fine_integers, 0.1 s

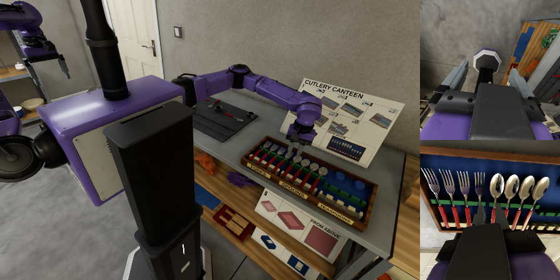R -306 -511 941, -1 0 -100, -97 -26 1, 25. L 523 38 1182, 0 0 -100, 0 -100 0, 94. Base. Camera -465 210 1486, 52 -60 -60, -74 -67 3
-30616,-51098,94074,24914,-19083,-76,2471,52294,3823,118206,-31409,-2,-22,9400,0,0,0

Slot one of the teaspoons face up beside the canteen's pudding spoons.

-23696,-53041,93958,26101,-17572,-35,2471,52281,3860,118211,-31418,-1,-3,9400,-22,-3,-2
